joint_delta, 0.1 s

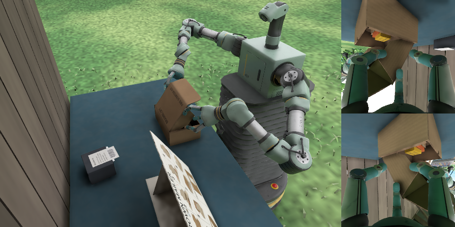R joints 108 61 -114 129 -131 28 156, 508 -135 147, 55 65 -53, -46 76 46, 58, tips 0 -37 147, 33 18 147, -34 14 146. L joints 49 52 -37 128 -132 72 115, 509 135 148, 55 -65 -52, 46 76 -45, 58, tips 0 37 147, 32 -19 146, -33 -14 146. Torso joints 257. Base. Camera 858 941 853, -24 -76 -61, -94 33 -3

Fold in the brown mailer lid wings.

R574468426474732497323504t500500500i500500500m501514501 L548501464474567567451504t500500500i500500500m501487501
